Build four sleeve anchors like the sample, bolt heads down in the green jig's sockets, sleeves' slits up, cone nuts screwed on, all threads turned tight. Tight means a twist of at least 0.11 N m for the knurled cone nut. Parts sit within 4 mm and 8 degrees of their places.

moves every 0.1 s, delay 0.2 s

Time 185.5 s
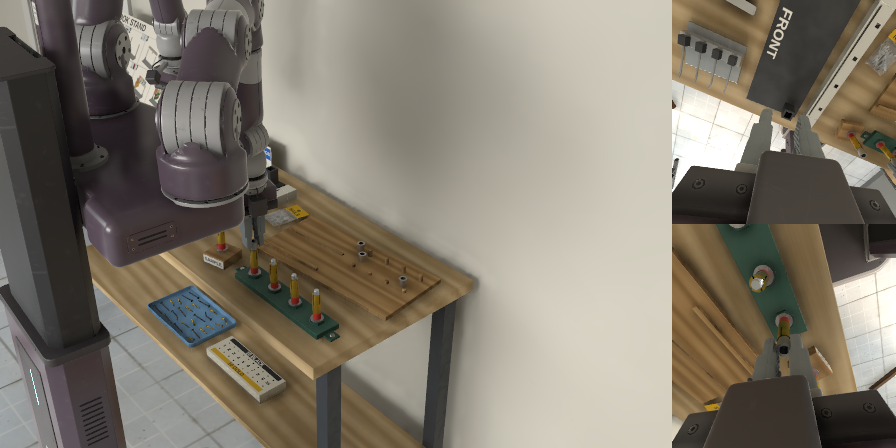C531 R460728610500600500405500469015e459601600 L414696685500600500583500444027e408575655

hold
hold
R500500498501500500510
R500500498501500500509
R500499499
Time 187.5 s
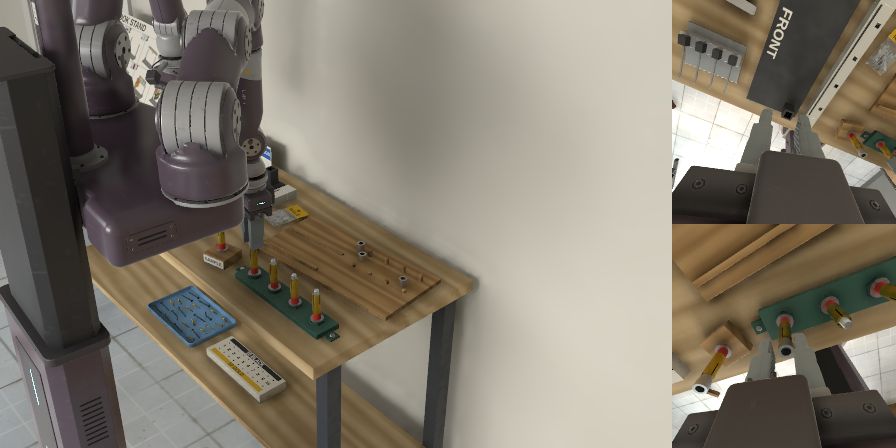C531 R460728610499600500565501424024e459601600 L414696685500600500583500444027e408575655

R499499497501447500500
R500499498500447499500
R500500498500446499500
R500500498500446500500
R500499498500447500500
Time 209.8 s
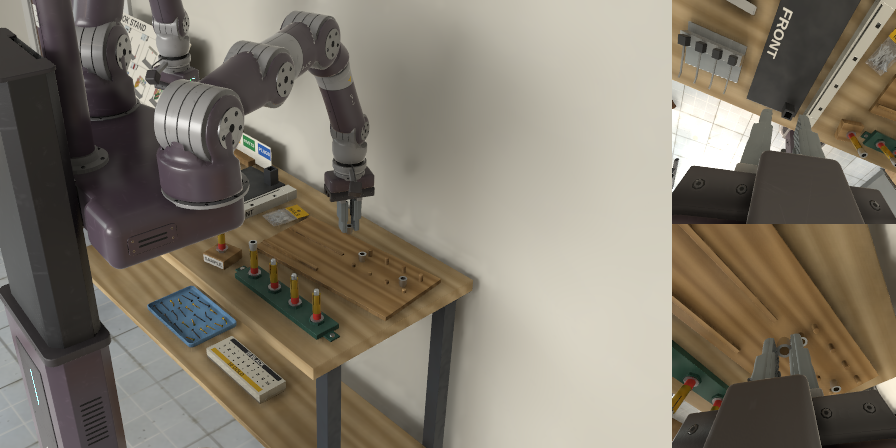C531 R505729626500600500592500539016e489612594 L414696685500600500583500445027e408575655

R475494480500481500500
R476494479499481501500
R476494480499482501500
R476494480500482500500
R475494480500481500500
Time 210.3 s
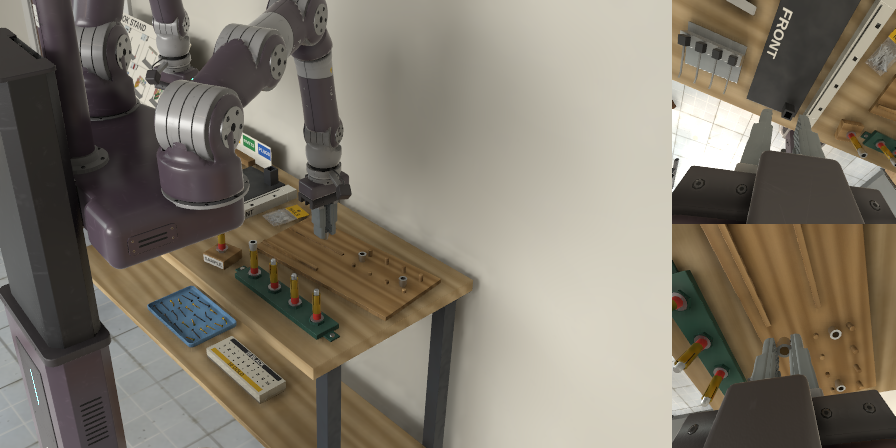C531 R494727617500600500576500565016e483603595 L414696685500600500583500444027e408575655

R476494480500481500500
R476495480500482501500
R476495480500482501500
R475495478499482500500
R474494478500483500500
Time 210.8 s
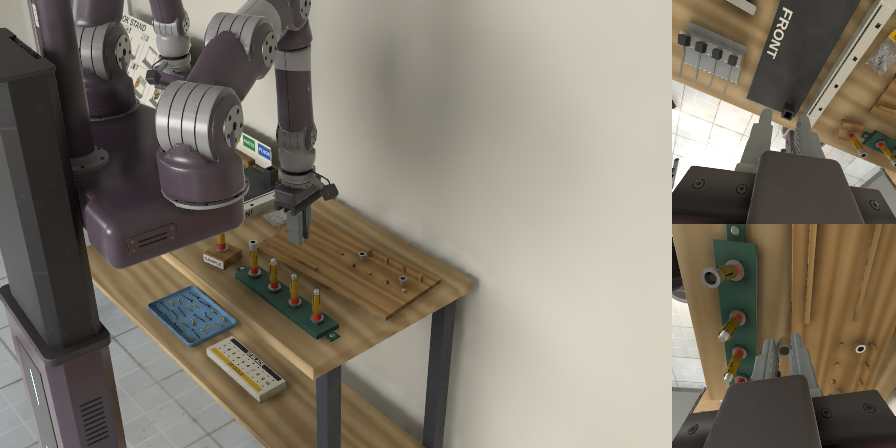C531 R480724606500600501547499588016e476598596 L414696685500600500583500444027e408575655

R475496479500488500500
R479498483500493500500
R486500489
R494500494
R499500497
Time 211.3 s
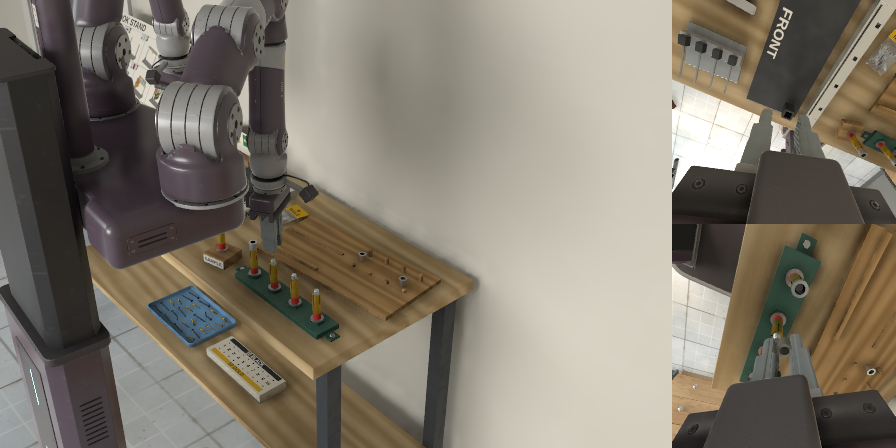C531 R468723598501600501530499596016e468596597 L414696685500600500583500445027e408575655

hold
hold
R503501498
R507504496
R507505496
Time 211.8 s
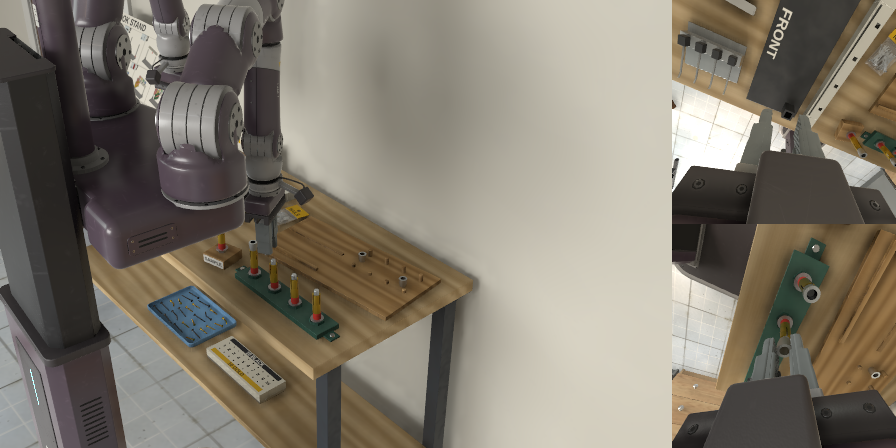C531 R468723597500600500530500595016e468596597 L414696685500600500583500444027e408575655

R504504498
R502503499
R500503499
R500503498
R500503498
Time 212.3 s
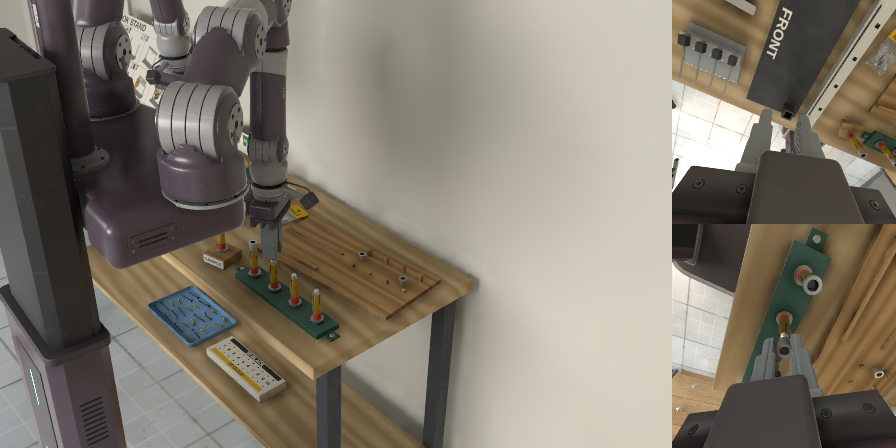C531 R471726596500600500530500595016e470599597 L414696685500600500583500444027e408575655

R500503499
hold
hold
R500500499500522500500
R500500499500544500500
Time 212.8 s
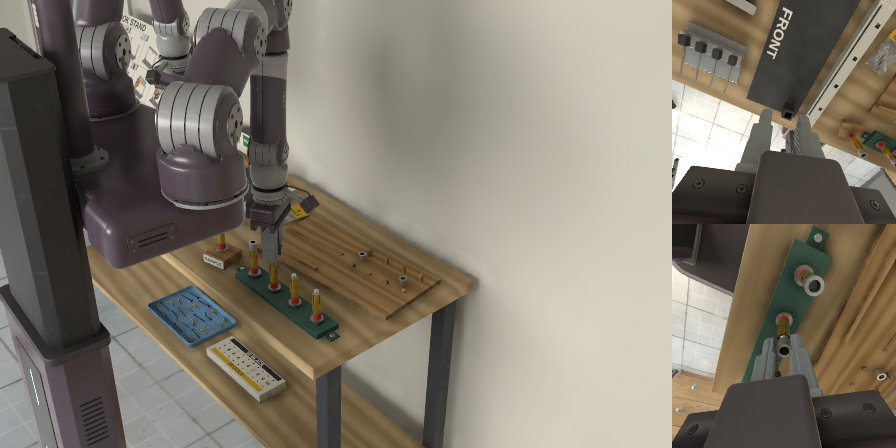C531 R471727596500600500530500595016e470600597 L414696685500600500583500444027e408575655

R500500499501554500500
R500500499501555500500
R500500499500555500500
R501500500500554500500
R501500499501554500500
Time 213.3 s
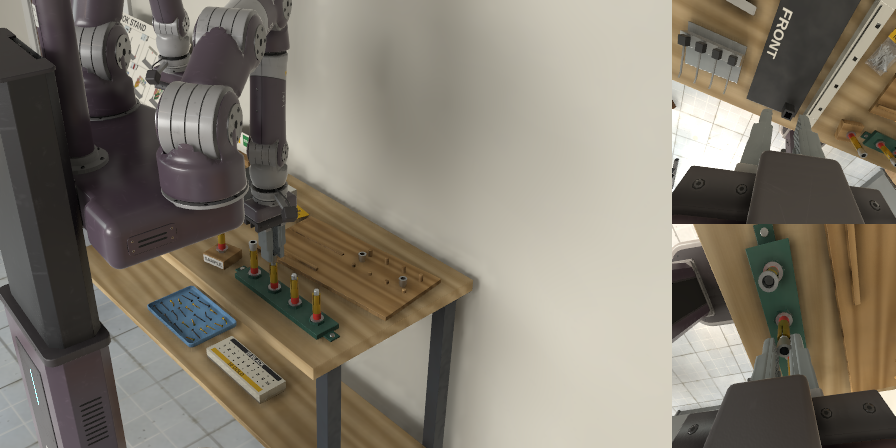C531 R471727596500600500589499545016e470600597 L414696685500600500583500444027e408575655

R501500499501555500500
R501500499500555500500
R501500499500555500500
R500500499500555500500
R500500498500555500500
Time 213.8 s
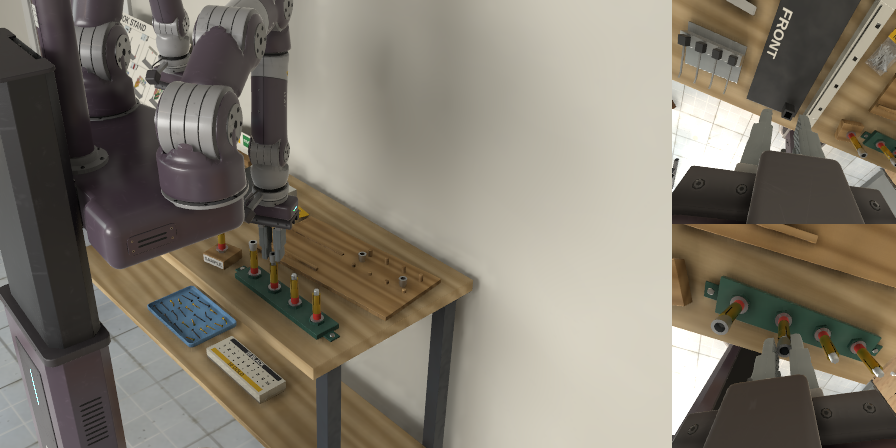C531 R471727597500600500587500451016e471600596 L414696685500600500583500444027e408575655

R500500498500555500500
R500500498500555499500
R500500498500555499500
R500501498501555500500
R500501498501555500500
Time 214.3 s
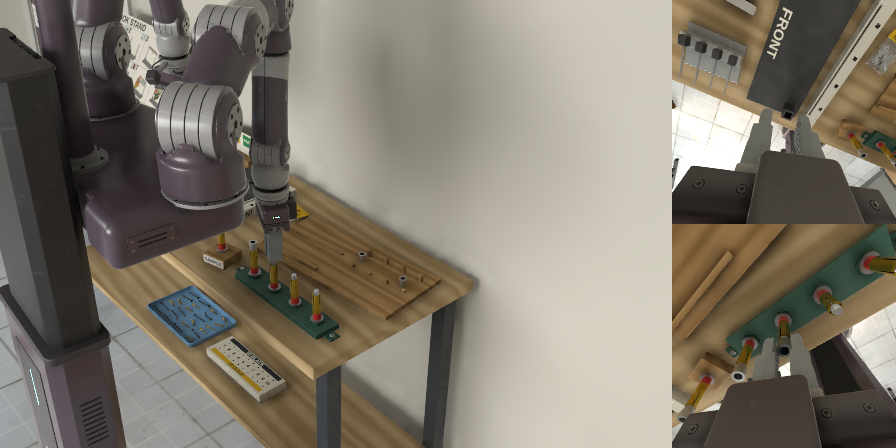C531 R471727596500600500496500400016e471600596 L414696685500600500583500444027e408575655

R500500498500555500500
R500500499500554500500e500501504 Le500500499
R500501499500554500500
R499501499500555500500
R499500499500552500500
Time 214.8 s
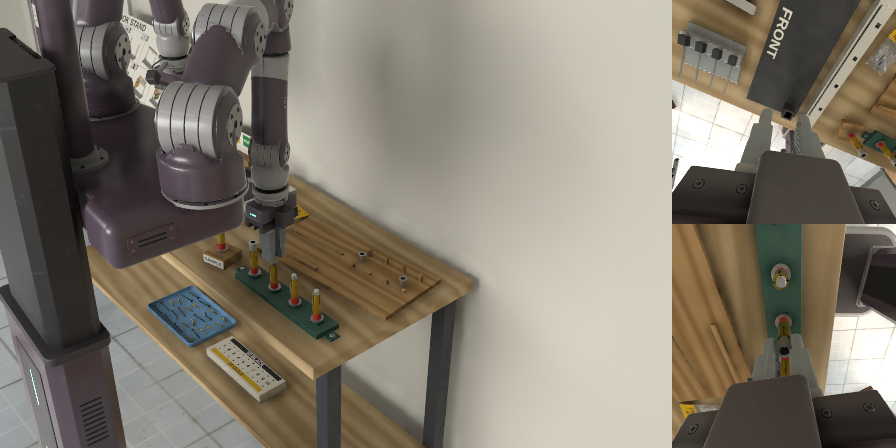C531 R471727596500600500414500449016e471600597 L414696685500600500583500444027e408575655

R500500499500533499500
hold
R500500499501502500500
hold
hold
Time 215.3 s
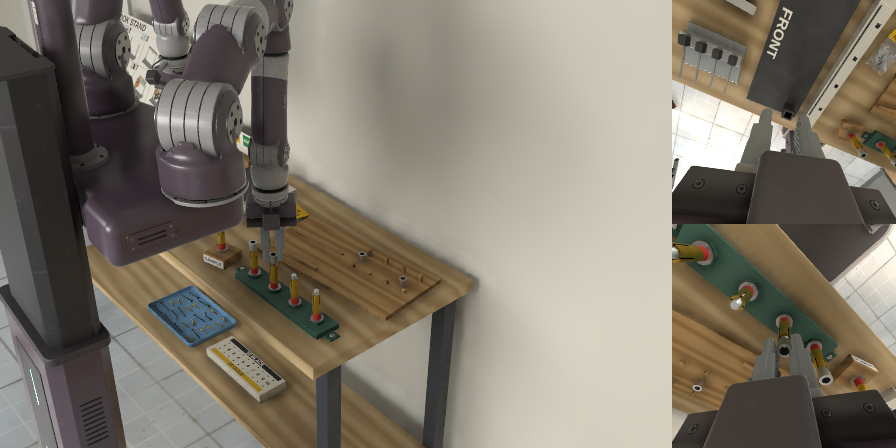C531 R471727596500600500400500496016e471600597 L414696685500600500583500444027e408575655

hold
R500500499500500500510
R500500499500500500508
R500500499500496500500
R499500499500478499500
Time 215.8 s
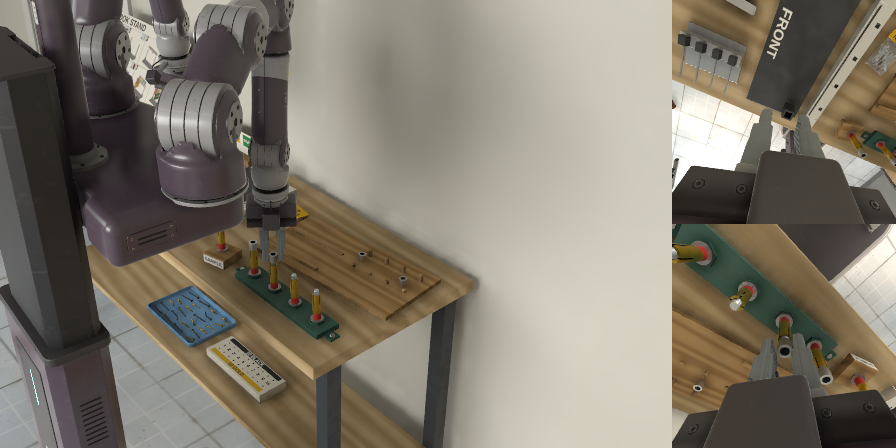C531 R471727596500600500400500496024e471600597 L414696685500600500583500444027e408575655

R499499499500458499500
R500499499500448500500
R500499499500446500500
R500500499500446500500
R500499499500446500500
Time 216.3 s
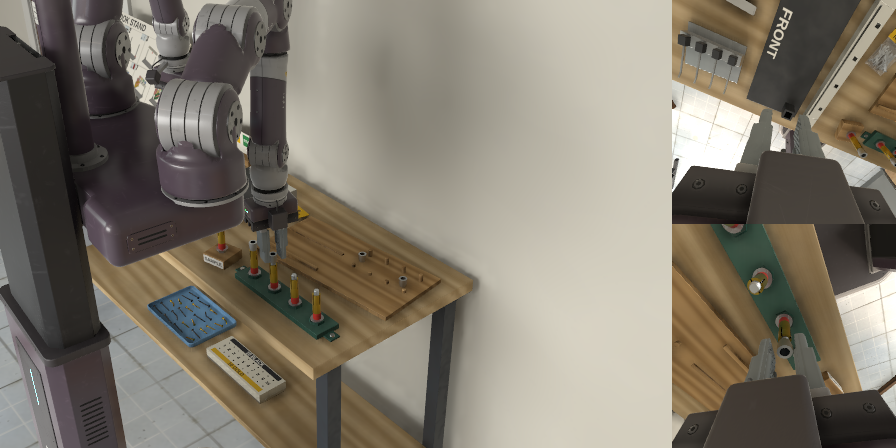C531 R471727596500600500420500440024e471600597 L414696685500600500583500444027e408575655

R500499499500446500500
R500499499500446500500
R500499499500446500500
R500499499500446500500
R500500499500445500500
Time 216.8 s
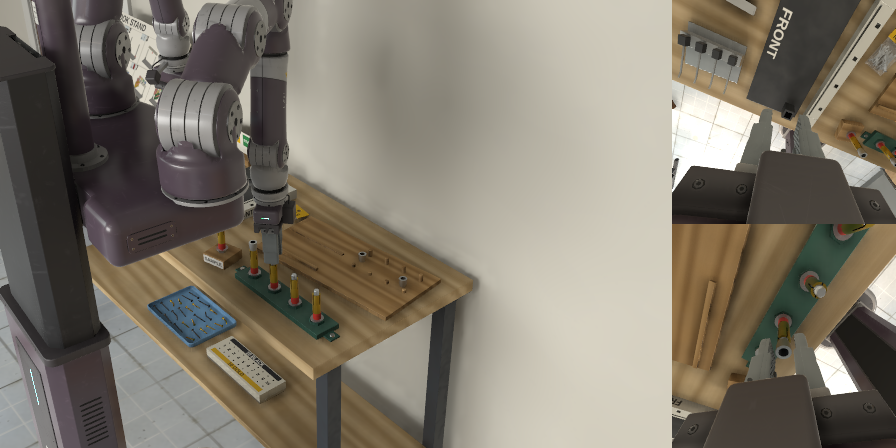C531 R471727596501600500514500401024e471600597 L414696685500600500583500444027e408575655

R500500499500445500500
R500499499500446500500
R499499499500446500500
R499499499500446500500
R500499499500446500500
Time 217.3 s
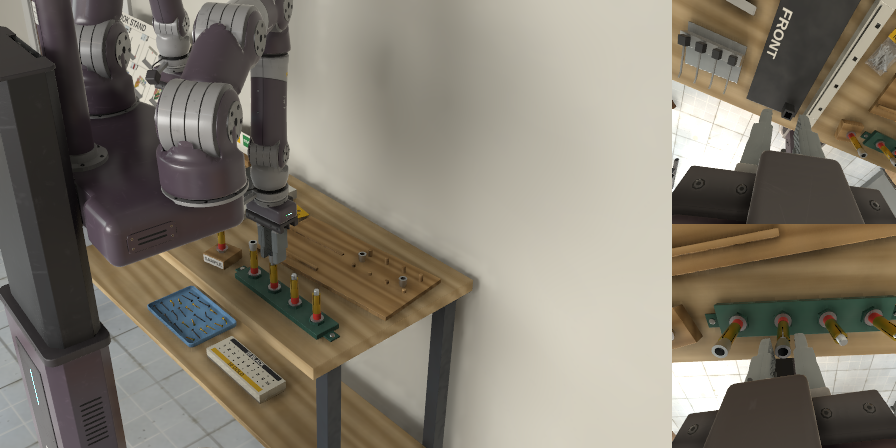C531 R471727596500600501590500457024e471600596 L414696685500600500583500444027e408575655

R500499499500446500500
R500500498500446500500
R500500498500446500500
R500499499500446500500
R500499499500446500500
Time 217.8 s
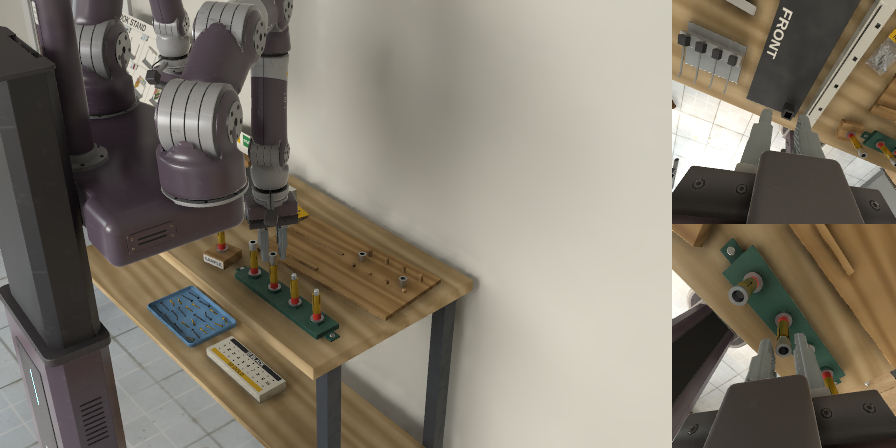C531 R471727596500600500590500543024e471600596 L414696685500600500583500444027e408575655

R500499499501446499500
R500499499501446500500
R499499499500446500500
R500500499500446500500
R500500498500446500500
